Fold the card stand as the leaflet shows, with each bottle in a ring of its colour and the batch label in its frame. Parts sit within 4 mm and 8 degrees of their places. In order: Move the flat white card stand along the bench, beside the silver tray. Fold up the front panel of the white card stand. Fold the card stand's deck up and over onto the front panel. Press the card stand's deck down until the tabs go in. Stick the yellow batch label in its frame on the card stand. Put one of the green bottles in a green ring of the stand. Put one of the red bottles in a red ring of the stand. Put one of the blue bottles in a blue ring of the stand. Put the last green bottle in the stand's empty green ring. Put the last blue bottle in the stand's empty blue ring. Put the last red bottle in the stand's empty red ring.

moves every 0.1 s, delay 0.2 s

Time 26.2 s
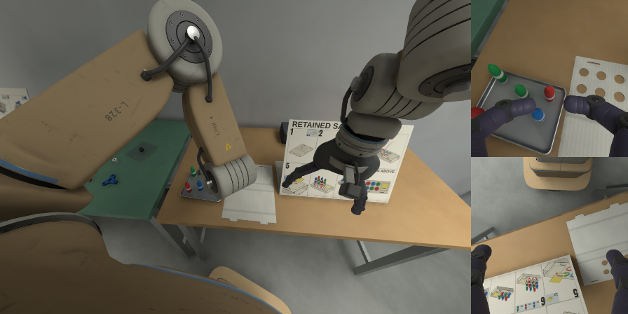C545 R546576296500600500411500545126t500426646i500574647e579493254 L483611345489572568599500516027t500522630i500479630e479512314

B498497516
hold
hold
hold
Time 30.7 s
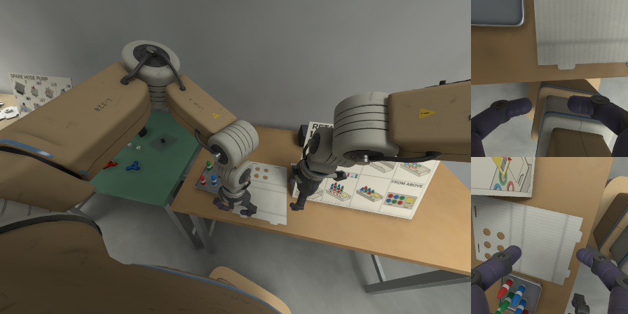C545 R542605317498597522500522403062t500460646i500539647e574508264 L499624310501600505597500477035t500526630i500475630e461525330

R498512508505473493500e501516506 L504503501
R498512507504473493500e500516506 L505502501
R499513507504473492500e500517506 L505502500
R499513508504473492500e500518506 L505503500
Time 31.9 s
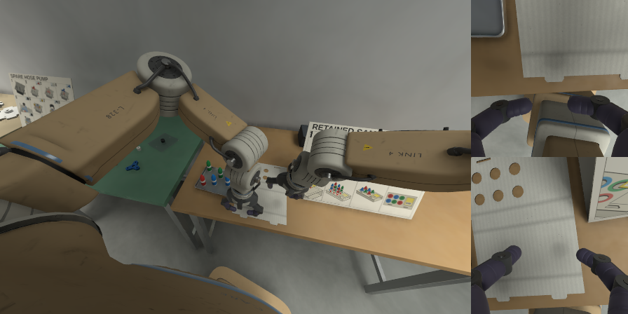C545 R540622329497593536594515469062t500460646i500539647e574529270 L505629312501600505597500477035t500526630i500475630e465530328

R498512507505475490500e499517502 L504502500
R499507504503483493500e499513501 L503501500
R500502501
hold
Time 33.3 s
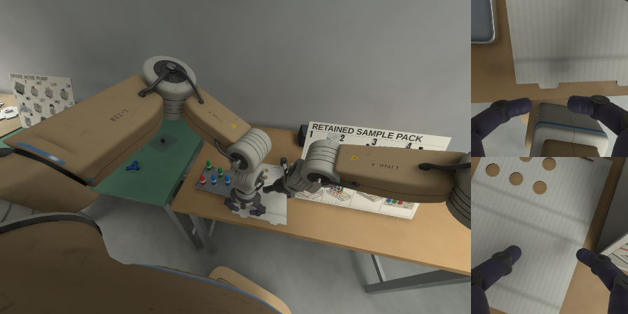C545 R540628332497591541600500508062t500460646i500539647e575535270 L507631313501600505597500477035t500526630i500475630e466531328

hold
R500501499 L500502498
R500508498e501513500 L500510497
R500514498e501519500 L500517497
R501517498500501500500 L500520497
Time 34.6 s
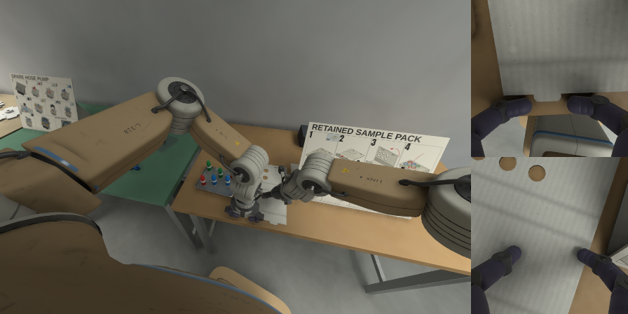C545 R540637333497591542600500507062t500460646i500539646e575546271 L507643313501600505597500477034t500526629i500475629e469540328

Rt500501500 Lt500501502i500499502
L500501501i500499503
hold
Rt500501501i500500502 Lt500496502i500504502
Lt500496501i500504501
L500502501i500504501
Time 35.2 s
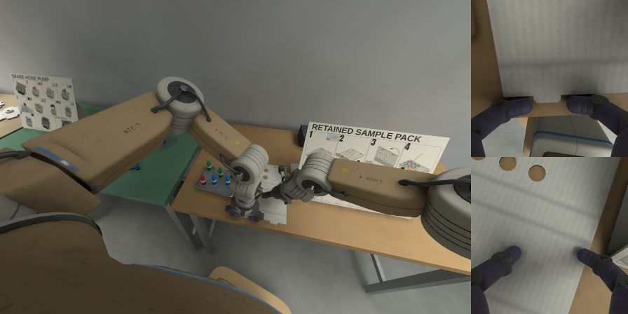C545 R540637333497591542600500507062t500460646i500539646e575546271 L507642313501600505597500476032t500525629i500476630e468540329

Lt500498501i500504501
Lt500498501i500499501
Lt500498501
Lt500497501
Lt500497501
hold
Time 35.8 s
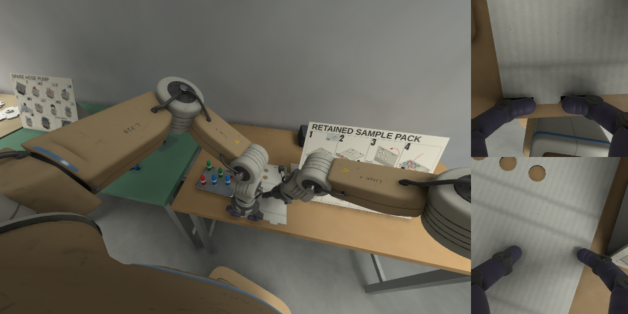C545 R540637333497591542600500507062t500460646i500539646e575546271 L507643313501600505597500477025t500520629i500478629e468540329

Lt500498501
Lt500498501
hold
Lt500501500i500503500
Ri500500502 Lt500498499i500508498
Rt500501500 Lt500495497i500512495
Li500511496
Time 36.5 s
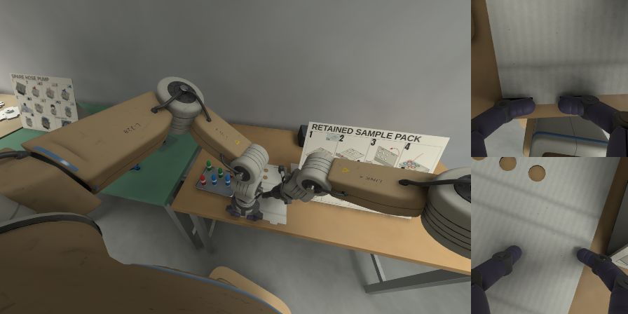C545 R540637333497591541600500507062t500460646i500539646e575546271 L507643313501600505597500477022t500517629i500479629e468540329

L500500500
L499498499
L499496499i500511496
L500493499499501500500
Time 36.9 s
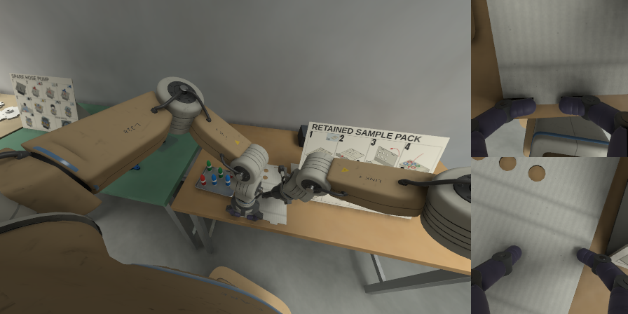C545 R540637333498591541600499507062t500460646i500539647e575546271 L507642313501600505597500477022t500518629i500479629e468540329

L500491500498501500500t500492496i500511495
L501489502497500501500
Ri500501501 L501487504497500501500
L502487506497500501500
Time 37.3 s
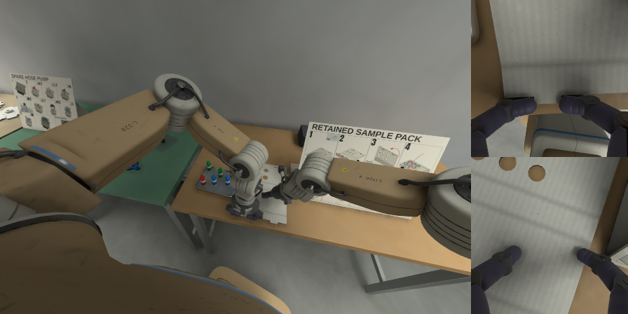C545 R540637333498591541600499507062t500460646i500539647e575546271 L507640313501600502597500476021t500517630i500479630e467538329

L502488507497500501500i500513494
L503488508497500500500
L503490508498500500500
L502493505499500500500
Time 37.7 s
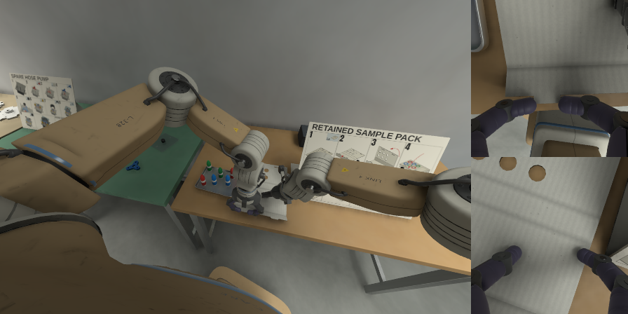C545 R540637333498591542600500507062t500460646i500539646e575546271 L508636316499600497597500476021t500517630i500479631e466535329

hold
hold
hold
L501499499t500496498i500507497
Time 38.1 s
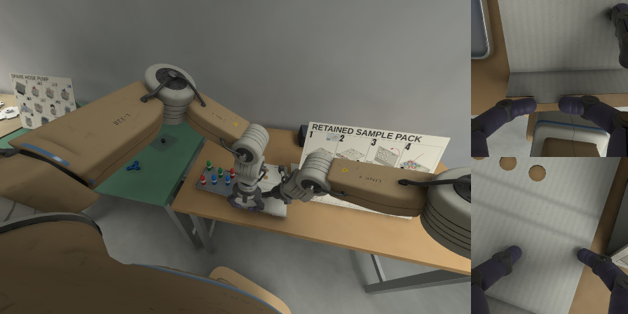C545 R540637333498591542600500507062t500460646i500539646e575546271 L508635317499600496597500476021t500517630i500479631e465534330

Lt500499500i500501500
Lt500502500i500498500
Lt500504500i500497500
Lt500506500i500498500
hold
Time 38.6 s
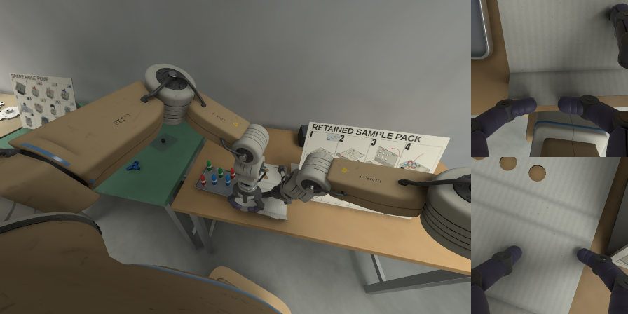C545 R540637333498591542600500507062t500460646i500539646e575546271 L508634317499600497597500476021t500517630i500479631e465534330

hold
Rt500501501i500500502
L499500497503500500500
L498502493510500498500
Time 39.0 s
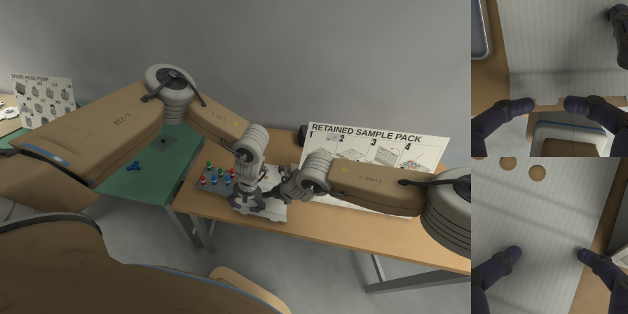C545 R540637333498591542600500507062t500460646i500539646e575546271 L508635317499600497597500476029t500522630i500477631e465534329

L497503490516500496500
L497502489519500496500
L498503490517500496500
Rt500501500 L499506492512500497500
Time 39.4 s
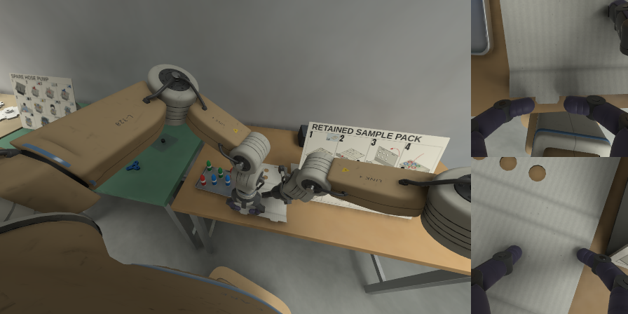C545 R540637333498591542600500507062t500460647i500539647e575546271 L507636315503599512597500476029t500523630i500477631e470534327

Ri500501501 L499509496
L500511498
L501508502
L503501507
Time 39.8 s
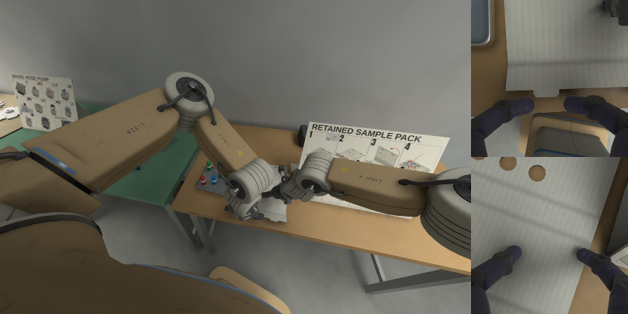C545 R540637333498591542600500507062t500460646i500539647e575546271 L507639313506596526597500476029t500523630i500477631e475538325

L504494510502500499500
L504491512505500498500
L504491515507500498500t500501501
Rt500500499 L505492516508500498500t500502502
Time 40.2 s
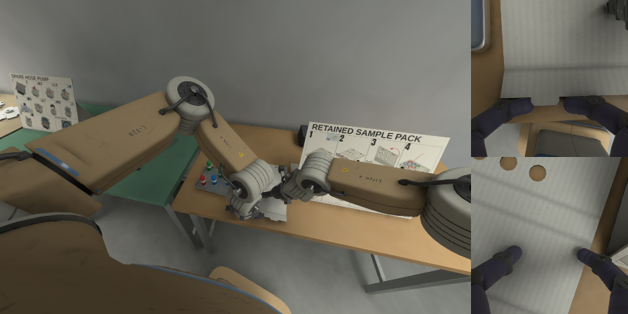C545 R540637333498591542600500506062t500461646i500539647e575546271 L508639316507596527597500476028t500522629i500477631e475537325

L505493516509499498500t500503502
Ri500499501 L504495516510499498500t500504503
L504498516509499498500t500505503e508500495
Rt500499501i500498501 L504502515509500499500e509504495
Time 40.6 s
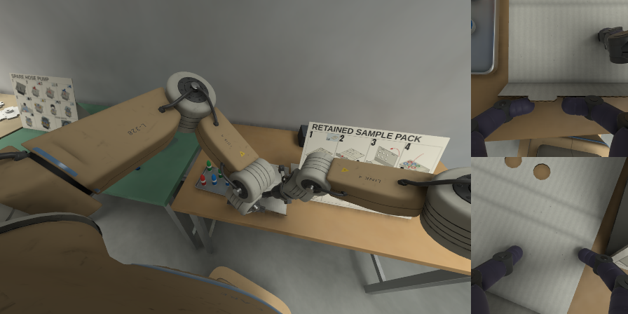C545 R540637333498591542600499507062t500461645i500541647e575546271 L510636322510592538597499476027t500521628i500477631e477536324

L504505515509500499500e509507495
L503508513508500498500
Ri500497501 L502511510507499498500t500503503
L502513507506499499500
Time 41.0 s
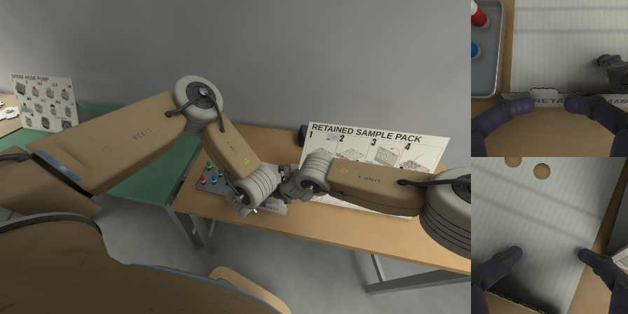C545 R540637333498591542600499507062t500461646i500540647e575546271 L511638328512586549597500476029t500523630i500477631e480539322

Rt500498501 L501513504505500499500
L499509502
Ri500497501 L498505499499500500500t500501501i500502500
L498498496496499502500t500498500i500505499
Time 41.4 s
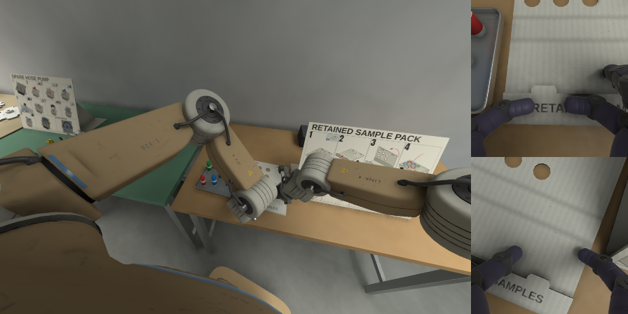C545 R540638334498591542600499507062t500461646i500540647e575546271 L512641331514582556597500476029t500523629i500477629e482543320

L497492491494500503500t500495499i500509498
Ri500496501 L496487487492500503500t500494498i500509497
L496487484490500502500t500502502i500496502
L496491484490500502500t500505503
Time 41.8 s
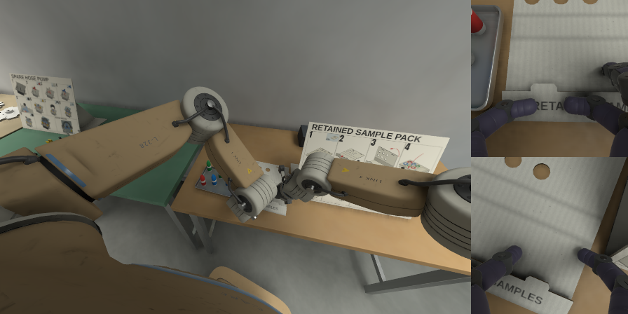C545 R540637333497591542600500507062t500461646i500540646e575546271 L511640329513585552597500476023t500521628i500481628e481541321

L496495486491500502500t500506503
L496499486491500503500
L497501489492500502500t500500499
L499500494495500501500t500499499
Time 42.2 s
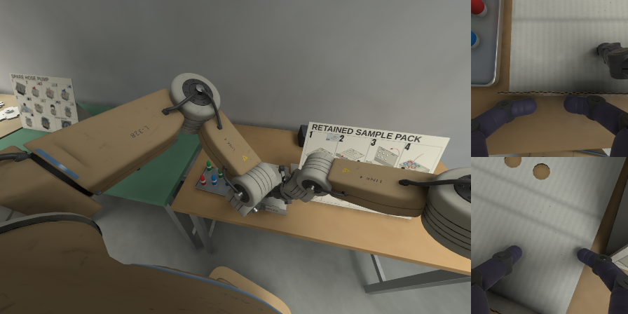C545 R540637333497591542600500507062t500461646i500540647e575546271 L510637322510592539597500476029t500524631i500478630e476536324

hold
Rt500498501
Ri500496501
hold
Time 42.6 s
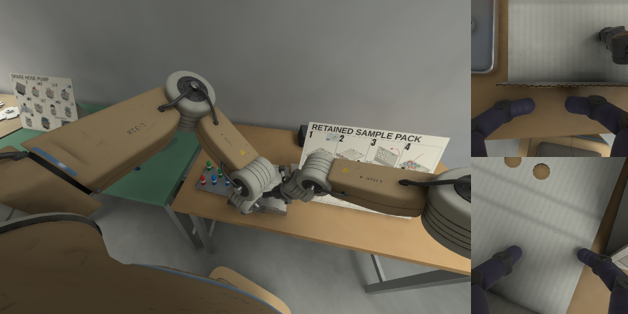C545 R540637333497591542600500507062t500461646i500540647e575546271 L509637320508594533597500476029t500523630i500478630e475536325

Rt500498500
L499500499
hold
hold
hold
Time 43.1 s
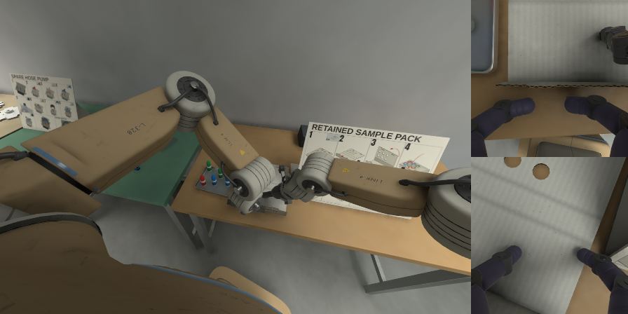C545 R540637333498591542600499507062t500460646i500539647e575546271 L509637320508594533597500476029t500523630i500478630e475536325

R498505496499500495500 L494486503502502500500t500499500i500501500
R497504497500498490500e478506503 L489473508504505499500t500496499i500505498
R497503499500493490500i500499500e485507501 L490469521506504498500t500499500i500502500
R499504500500487493500i500502499 L496475533508502498500t500496499i500506498
R500505502500483495500 L501479542510501498500t500501501i500499501
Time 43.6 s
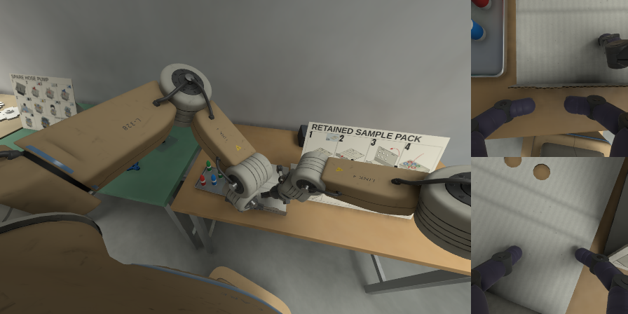C545 R540637333503591542599492509058t500462645i500536647e571546271 L506630323511593536596500472025t500521629i500480629e471529326

R501505502500482496500 L505483545510500497500
R501506502500482496500t500495502 L509490545509500497500e489497504
R500506502500483497500t500495502i500501500 L513497546509500498500e496503502
R500506502499482498500 L518501546509500497500e497515504
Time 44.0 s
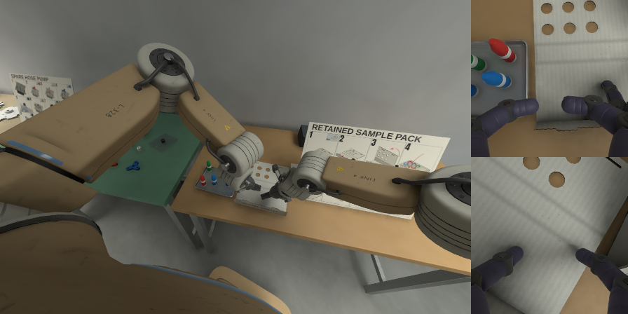C545 R539636335498590543595489528059t500462645i500538647e573545271 L507623338514588546596500471023t500521630i500481630e465526328

R501507503499482499500t500494502 L520505545509500497500e498524505
R500507503499483499500 L520513540509500497500e504527501
R500507502499484499500t500494501 L521521536509501497500e506535499
R500507500500489498500 L523527532510501497500e510542496
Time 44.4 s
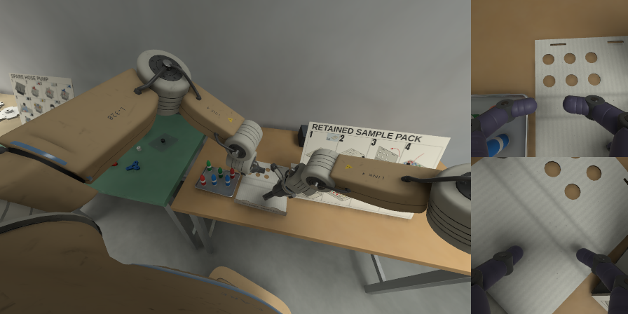C545 R538636337487590541586490550060t500462646i500539647e576544271 L514623358517581556596500471025t500522630i500480630e463530330

L521529527510500497500e511543493
L514520515507500497500e507530494
hold
L501500498
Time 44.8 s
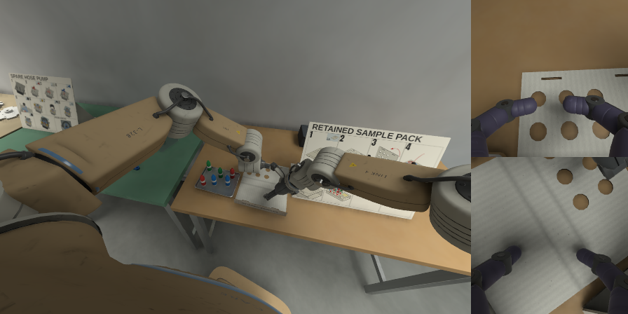C545 R538636338480590538578491562062t500460646i500539647e576544270 L523633372519573566596501471025t500522630i500480630e467545328

Rt500496501
L500500498
Rt500496501 L499505498
L498511498
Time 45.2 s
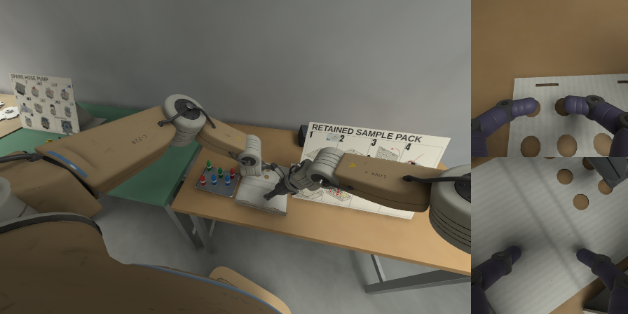C545 R538636339480590538578491562062t500460646i500539647e576544270 L524636374521571568596500471025t500522630i500480630e468548327

L498511498
L499508498
L500506499
Rt500496501 L500505499e501509498
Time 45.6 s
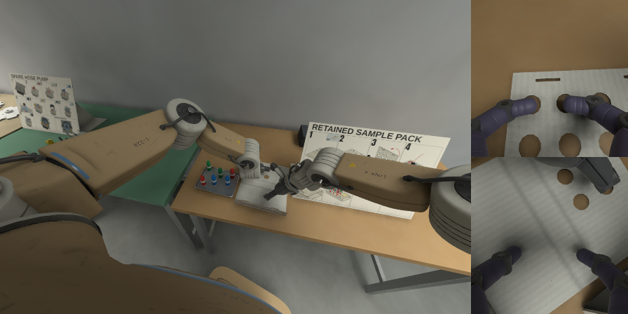C545 R538636338480590538578491562062t500460646i500539647e576544270 L523640374520571568596500471025t500522630i500480630e468551327

Le499507499
L499501498
hold
Rt500496500 Li500499501
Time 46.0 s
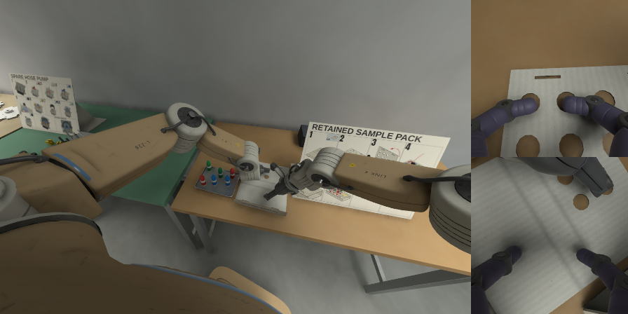C545 R538636339480590538578491562062t500460646i500539647e576544270 L524642374521570568596500471025t500521630i500480630e467553327

Lt500495501i500504501
hold
Li500505500
R501506496 Lt500497500i500505500
R501506496500499498500 Li500505500
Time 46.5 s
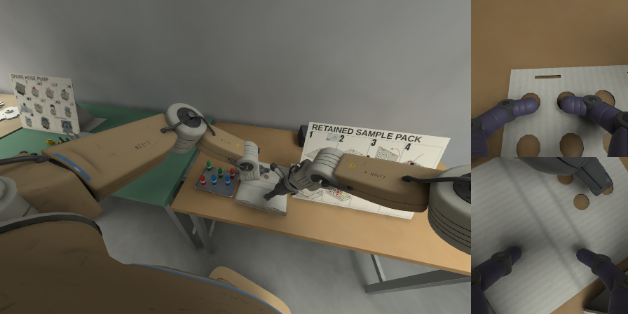C545 R538637339480590538578491562061t500460645i500539647e576544270 L524642374521570568596500471018t500517630i500482630e467553327

Lt500498500i500505500
Rt500496502 Lt500497500i500499500
hold
Lt500500499i500504498
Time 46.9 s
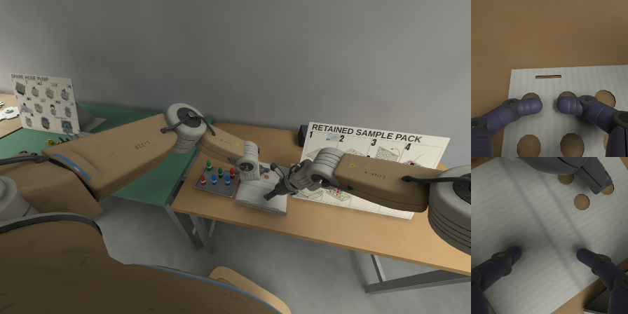C545 R538637339480591537578492562061t500461645i500539647e576545270 L523642374521570568596500471013t500515630i500486630e467553327

Lt500496497i500511495
Lt500492495i500518491
L500501498t500490495i500518490
Rt500495501
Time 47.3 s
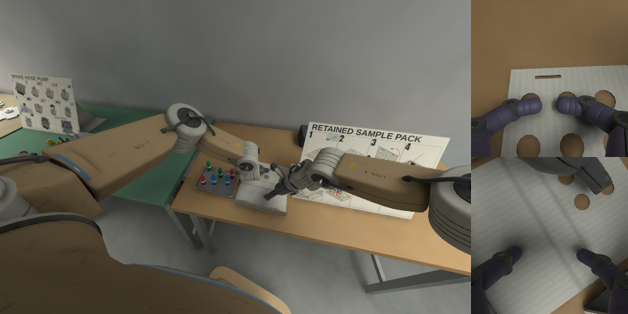C545 R538637338479591537578492563061t500461646i500539647e576544270 L523642374521570568596500471012t500515629i500486630e467553327

L500500498t500490494i500518490
hold
L500499498
L501498498
L501496498501500500500
L501493498502500500500
L500488497505500499500
L500485496508500497500
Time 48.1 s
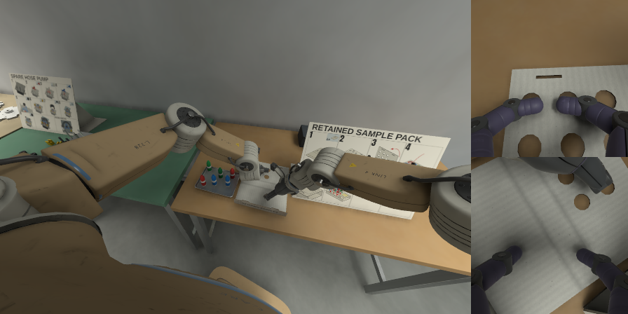C545 R538636338479591537578492563061t500461646i500539647e576544270 L523641374521570568596500471012t500515630i500486630e467553327

Rt500495500 L499481494512500496500
L498479492515500496500
Rt500496500 L498478489516500496500
Rt500496501 L497478486516500495500
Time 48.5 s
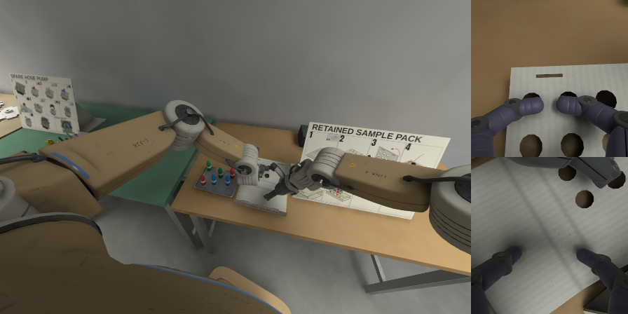C545 R538637338480591537577492563062t500460646i500539647e576544270 L523634372524557579596500471012t500515630i500487630e467552327

L496479484515500496500
L496481483513500496500
L496484483510500497500
Rt500497501 L497487484508500498500
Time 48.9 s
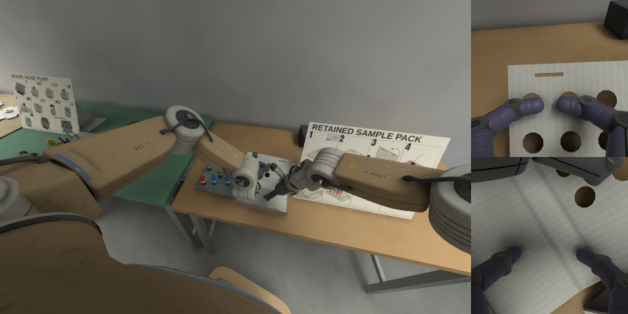C545 R538637338480591537577491563061t500460646i500538646e576544270 L521625367527538588596500471012t500515630i500487630e466556327

L497489484506500499500
Ri500502501 L497491485504500499500
L498493489t500488493i500518489
Ri500500501 Lt500493498i500510496
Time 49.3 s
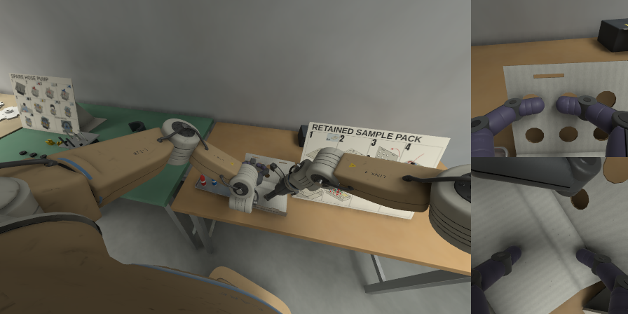C545 R538636338480591538577491563062t500460646i500539646e576544270 L520621362528530591596500471000t500509626i500495626e463562326

Ri500499500 Lt500501504i500499505
Lt500500505i500500505
Rt500497501 Lt500498503
Lt500496501
R500499499500500500500 Lt500496497i500506496
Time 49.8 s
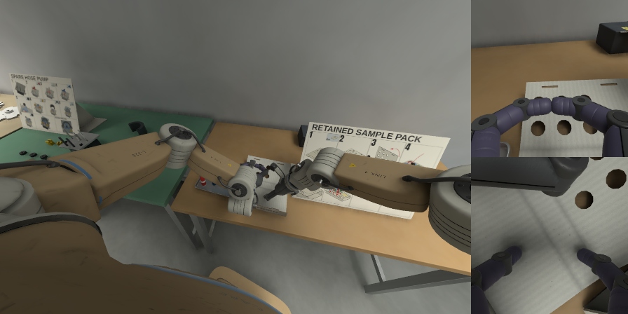C545 R538637338480591537577492563062t500461646i500539647e576544270 L519621360528530591596500471000t500509629i500495630e460565326

Lt500492494i500513491
Lt500488491i500519486
Rt500500501 Lt500489492i500518488
Rt500501500 Lt500490493i500516489
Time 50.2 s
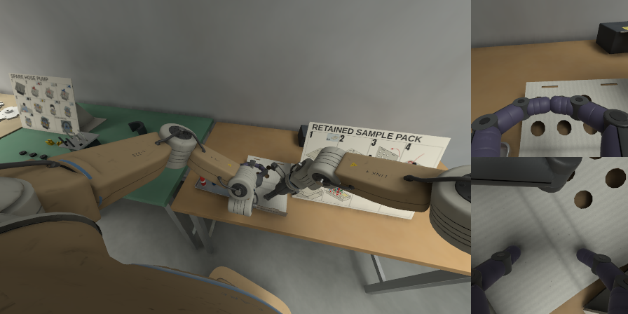C545 R538636338479591536578493563063t500459646i500539647e576544270 L519621360528530591596500471000t500507630i500496630e460565325

R500501498501500498500 L499497501496499496500t500494496i500511493
R500506497501500497500 L498494506489496487500t500499498i500505497
R501508496503502497500t500501500 L498492510483493479500t500502499i500500499
R503509494506507499500 L498492511480491477500
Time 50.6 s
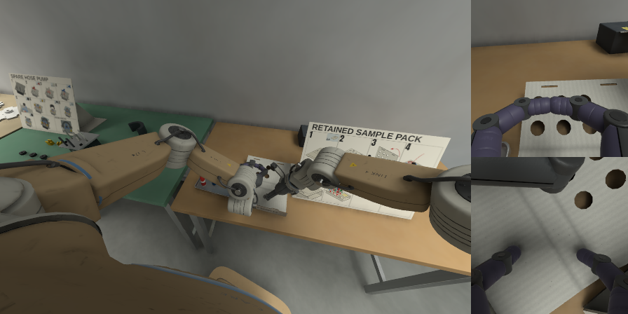C545 R538636338480591537577492563062t500460646i500539647e575544270 L519620361528532591596495472000t500507630i500496630e458563327

R504509492508511501500 L500492512479490478500
R505509492509513502500 L501493513479489478500
R505509492509513501500 L504494513479488478500
R504509492509513501500 L506496512480487479500
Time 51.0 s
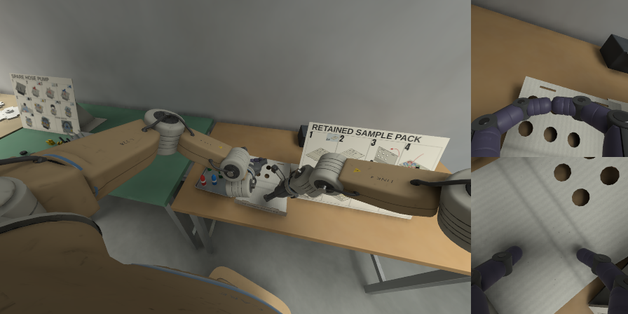C545 R538637337481587546584490553060t500462645i500539647e582545269 L519618367529548583591458493000t500509629i500495629e451556332

R503509491509514501500t500498502 L509498512479486480500
R503509491509514501500 L511501512479485481500t500499500
R503509491508513501500 L514502512479484482500i500502500
R503509492508513500500 L515503512480483483500
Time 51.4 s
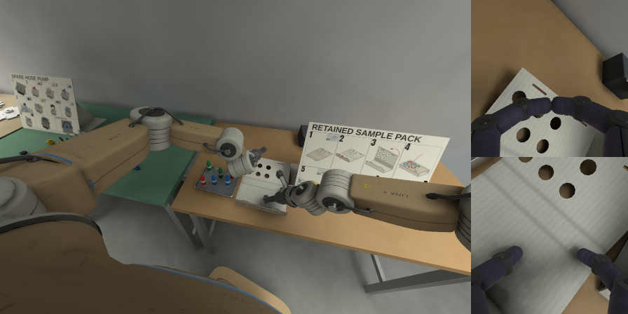C545 R539637335485580558592490537060t500462645i500539647e586548267 L521618371530561574576438521000t500509629i500495629e447557332

R502510492508513500500t500496501 L517504513480482484500i500502499
R501510491508513501500 L518505512480481485500t500498499i500502499
R501510492506511502500 L519505513480480486500
R501511495502506503500 L519504514480480487500
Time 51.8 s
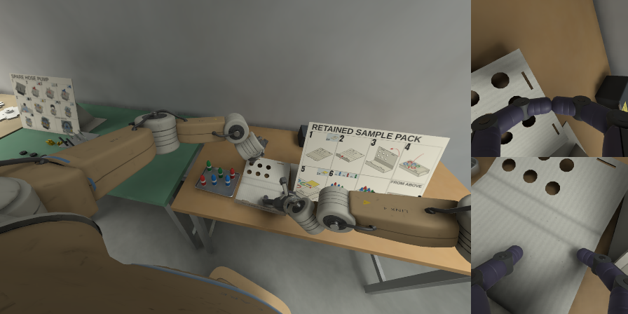C545 R540637333494570571599494515060t500462646i500539647e588555265 L529620377530576559545435561000t500509629i500495630e454559330

R501510497500502503500t500496501 L515503511484483490500
L507502504491491495500
hold
hold
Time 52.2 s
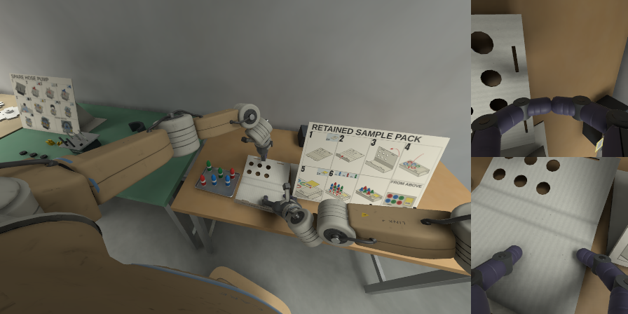C545 R540638332494566575600501507061t500460647i500538646e589557264 L536623382529584545517449584000t500509629i500495630e466557326

Rt500498500i500502501 L499498500501500500500
Lt500498500i500502500
Lt500486504i500502509
Ri500502501 L499499499t500470507i500495519
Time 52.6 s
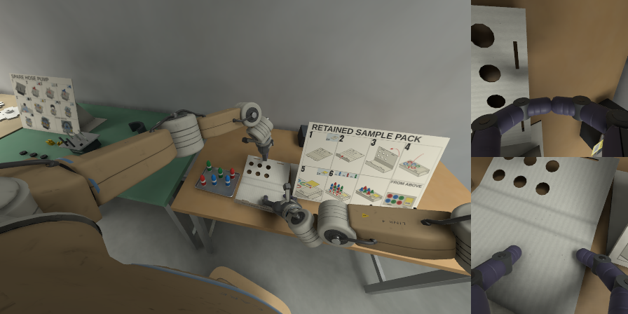C545 R540638332495566575600500507061t500460646i500538646e589557264 L536623382529584545516449585000t500509629i500495630e466557326

Lt500458501i500497521
Lt500462493i500499514
Ri500503501 Li500506505
Rt500498500 Lt500482487i500511501
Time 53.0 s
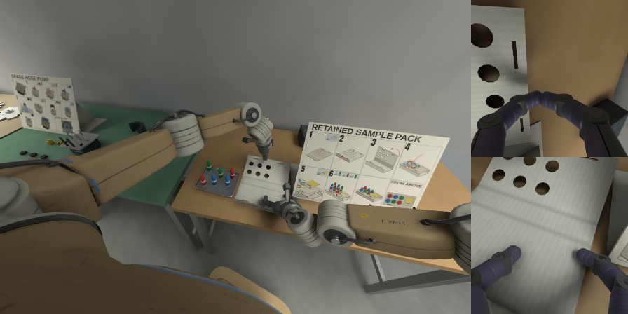C545 R540638332495566575600500507061t500460646i500538646e589557264 L536623382529584545516449585000t500485643i500477654e466557327

Lt500488490i500513500
Lt500497495i500521493
Rt500499501 Lt500509500i500523477
Lt500521503i500518459
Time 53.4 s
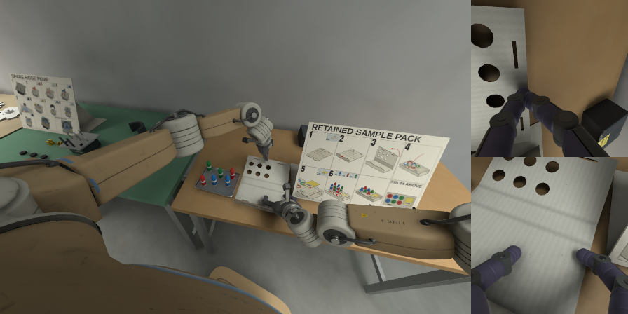C545 R540638332495566575600500507061t500460646i500538646e589557264 L536623382529584545516449585000t500478642i500468658e466557326

Ri500504502 Lt500519503i500513457
Lt500515503i500511466
Lt500509501i500499486
R501508498498499499500i500504501 Lt500504501i500497497
